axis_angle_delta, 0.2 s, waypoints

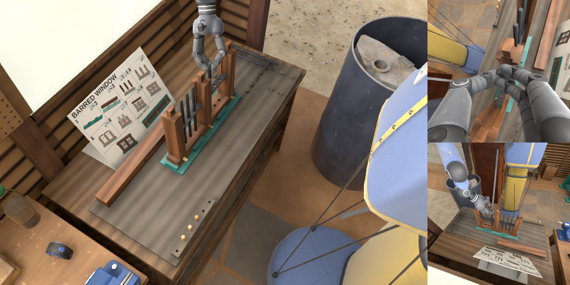R 737 -253 334, -28 47 -84, 96 12 -25, 0, tips 0 -11 176, 15 12 177, -15 0 173. Base. Camera 345 605 1239, 22 -51 -83, -91 -41 0

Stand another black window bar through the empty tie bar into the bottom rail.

position: 0.1 -0.2 -1.0; rotation: -0.47 -0.23 -0.85 0.2; thumb: 0.0 1.7 -0.7; index: 0.0 -2.5 -1.3; middle: 0.0 -0.7 -0.4
base: 0.0 0.0 0.0
